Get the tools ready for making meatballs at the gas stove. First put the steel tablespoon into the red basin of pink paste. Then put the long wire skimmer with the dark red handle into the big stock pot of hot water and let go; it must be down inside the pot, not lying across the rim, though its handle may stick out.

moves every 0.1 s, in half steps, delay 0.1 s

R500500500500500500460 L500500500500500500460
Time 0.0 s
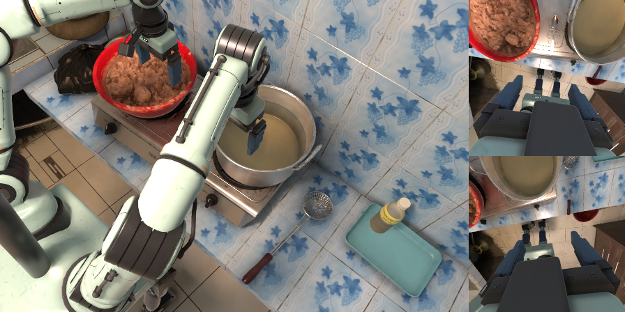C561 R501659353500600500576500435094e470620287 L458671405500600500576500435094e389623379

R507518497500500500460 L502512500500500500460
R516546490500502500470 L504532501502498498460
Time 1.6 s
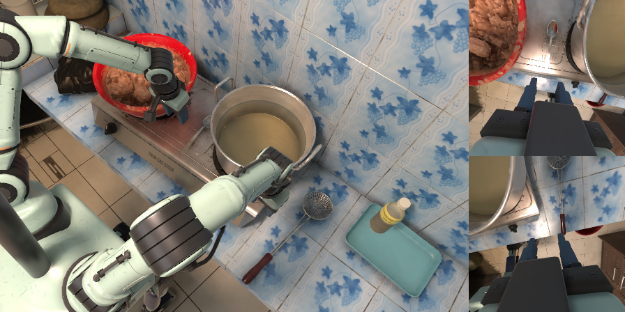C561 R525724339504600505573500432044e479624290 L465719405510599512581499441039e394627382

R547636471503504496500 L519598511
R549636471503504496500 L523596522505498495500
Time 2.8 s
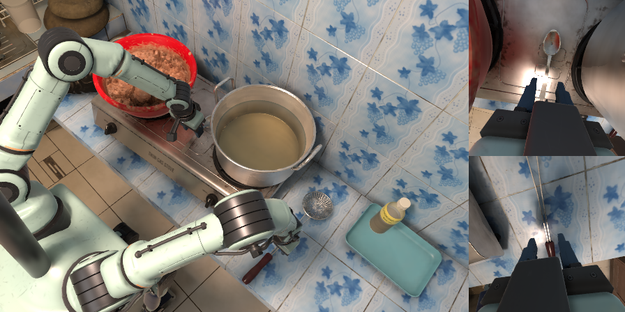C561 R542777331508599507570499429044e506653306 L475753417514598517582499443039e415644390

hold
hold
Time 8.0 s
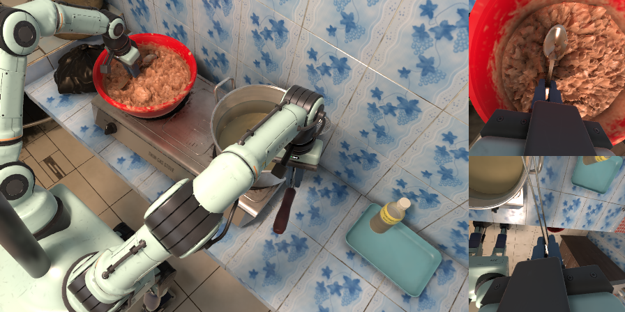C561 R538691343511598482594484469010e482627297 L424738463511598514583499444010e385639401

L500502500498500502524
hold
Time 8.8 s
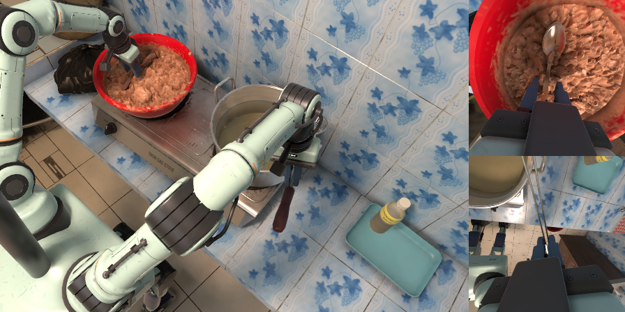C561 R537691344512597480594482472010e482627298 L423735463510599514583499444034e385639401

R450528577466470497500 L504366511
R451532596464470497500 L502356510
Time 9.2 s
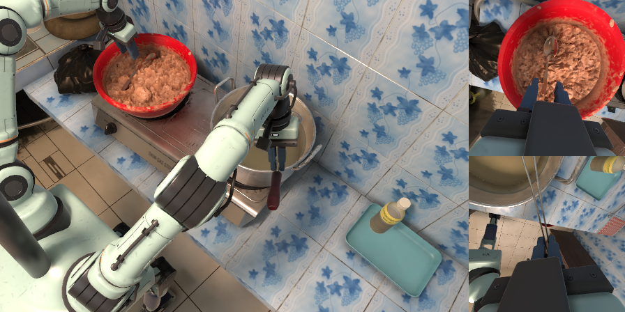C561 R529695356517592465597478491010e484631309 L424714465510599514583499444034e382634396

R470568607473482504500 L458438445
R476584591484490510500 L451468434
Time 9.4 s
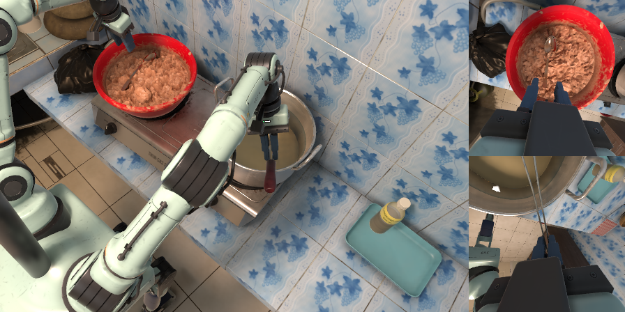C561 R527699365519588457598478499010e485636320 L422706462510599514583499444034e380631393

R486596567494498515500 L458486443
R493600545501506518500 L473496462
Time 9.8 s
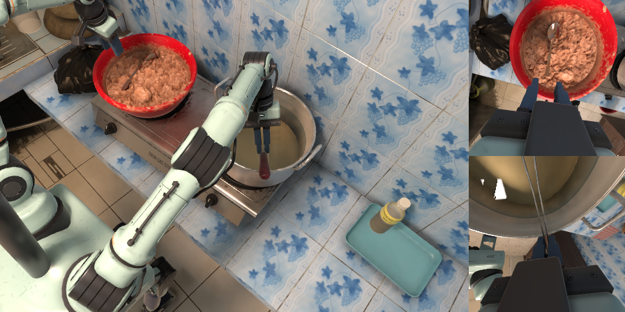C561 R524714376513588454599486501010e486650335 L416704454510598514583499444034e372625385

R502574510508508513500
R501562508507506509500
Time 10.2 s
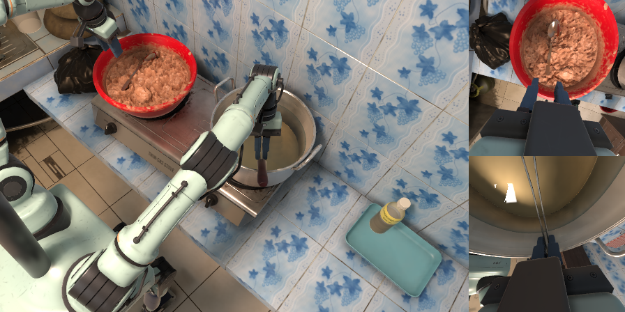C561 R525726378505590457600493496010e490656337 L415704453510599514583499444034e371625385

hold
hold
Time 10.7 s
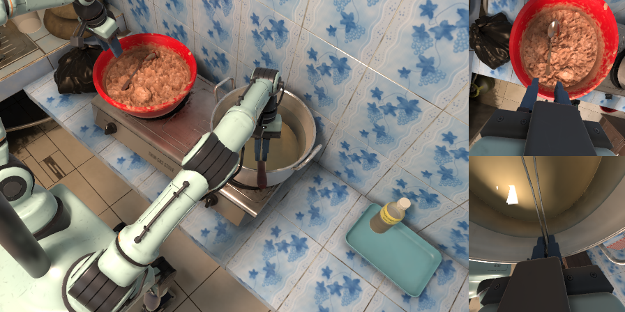C561 R525728378504591458600494496010e491658337 L415704453510599514583499444034e371625385

hold
hold
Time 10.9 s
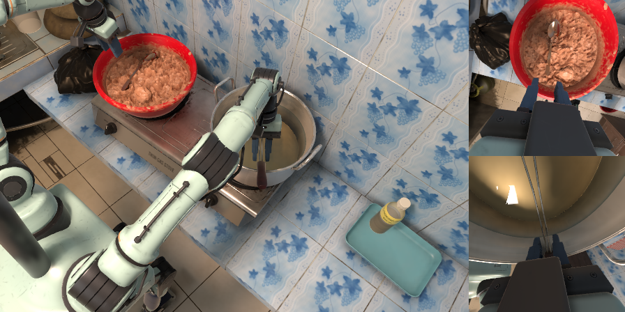C561 R525728378504591458600494496030e491658337 L415704453510599514583499444034e371625385

R499496504
R498478524504498499500
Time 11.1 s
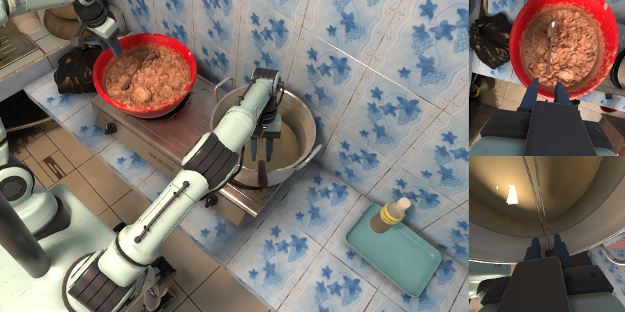C561 R525728378504591458600494496030e491658337 L415704453510599514583499444034e371625385

R496458552509496495500
R493438588516494490500
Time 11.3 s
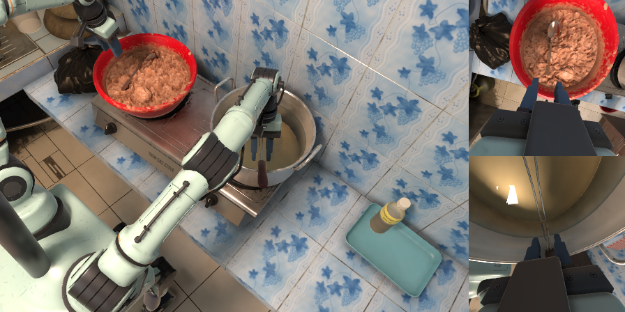C561 R525727379504591458600494496030e490658338 L415704453510599514583499444034e371625385

R486426603522492487500
R472412577520492489500
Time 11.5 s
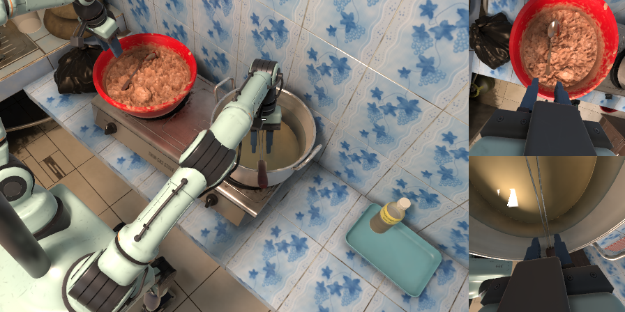C561 R524723385506592462600492497030e488659340 L415704453510599514583499444034e371625385

R460402526515494492500
R451400464504498499500
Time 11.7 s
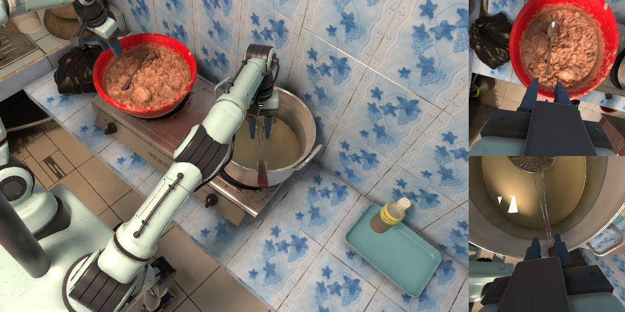C561 R523717393510594467599489499030e485660344 L416704454510599514583499444034e371625385

R449406420493502503500
R451416396487506508500
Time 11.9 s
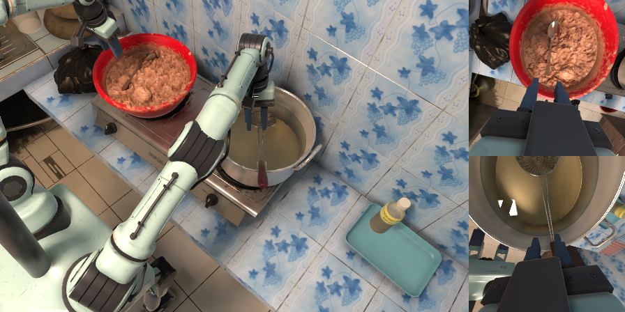C561 R519709392512595470599487499030e483653341 L416704454510599514583499444034e371625385

R456422390482508509500
R462428403482508509500
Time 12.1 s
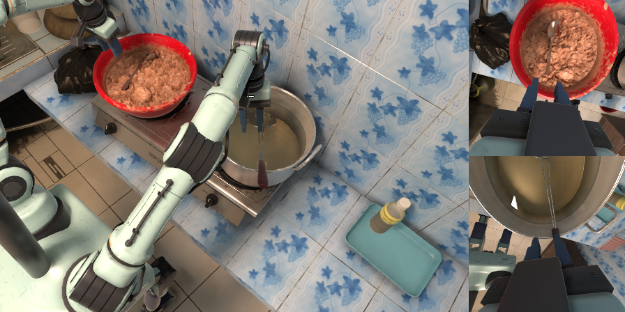C561 R515702385511594467599488499030e483645334 L415704453510599514583499444034e371625385

R471434423482506509500
R481454451
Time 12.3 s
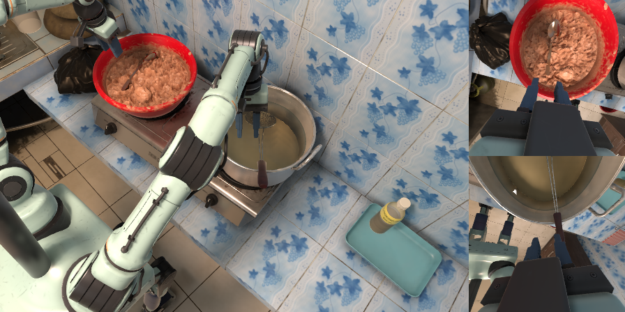C561 R512696376508593463600491497030e482639328 L415704453510599514583499444034e371625385

R490474474
hold
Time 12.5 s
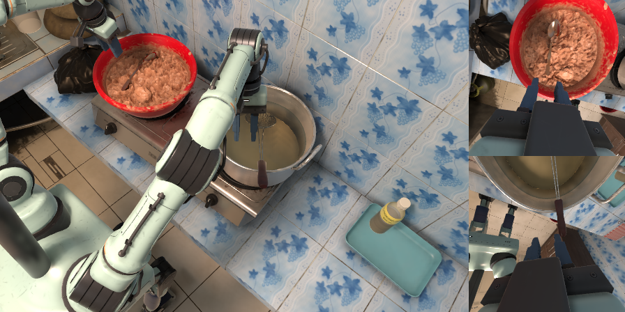C561 R510691371505591459600493496030e481637325 L415704453510599514583499444034e371625385

hold
hold
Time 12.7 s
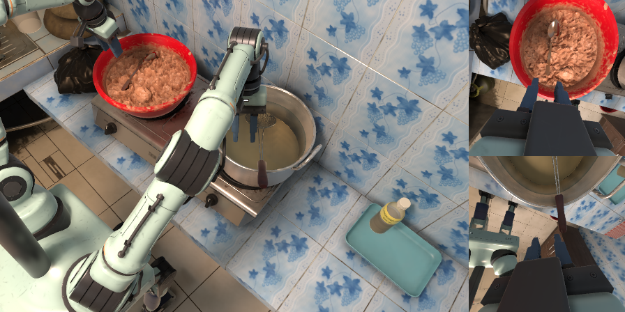C561 R510690370504591458600493496030e481636324 L415704453510599514583499444034e371625385

hold
hold
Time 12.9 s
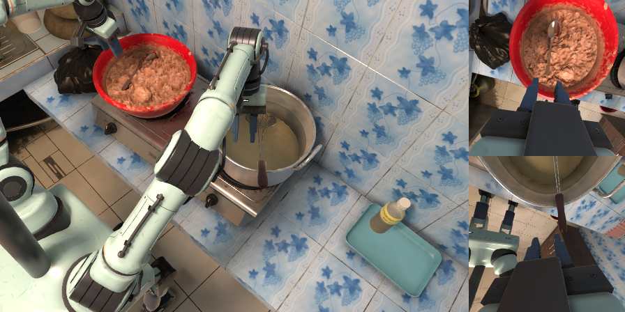C561 R510690370504591458600494496030e481636324 L415704453510599514583499444034e371625385

hold
hold
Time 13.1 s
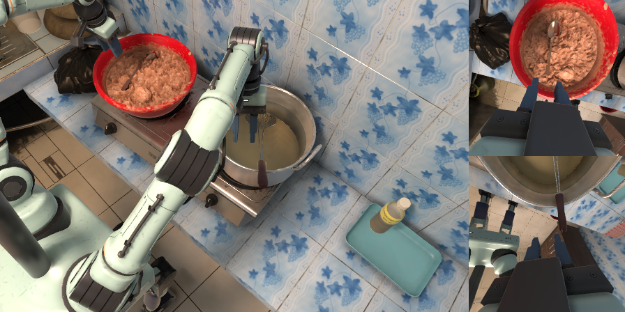C561 R510690370504591458600494496030e481637325 L415704453510599514583499444034e371625385

hold
hold
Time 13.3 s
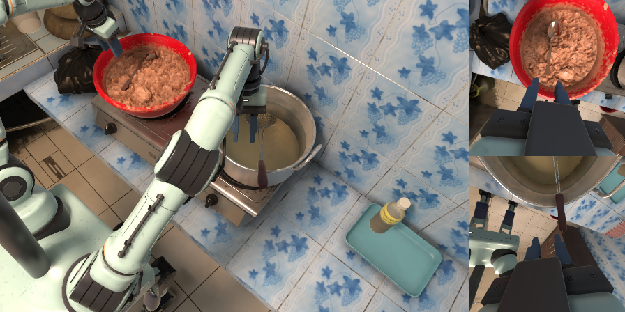C561 R510690370504591458600494496030e481637325 L415704453510599514583499444034e371625385

hold
hold
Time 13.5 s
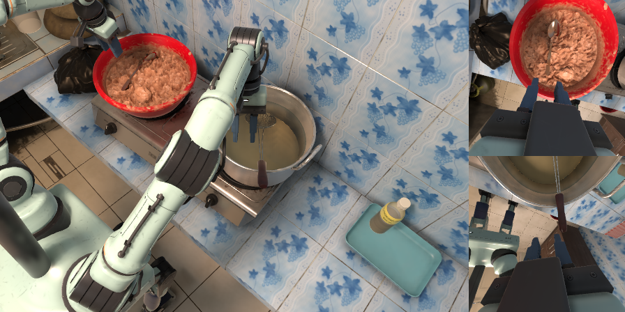C561 R510690370504591458600494496030e481637325 L415704453510599514583499444034e371625385

done
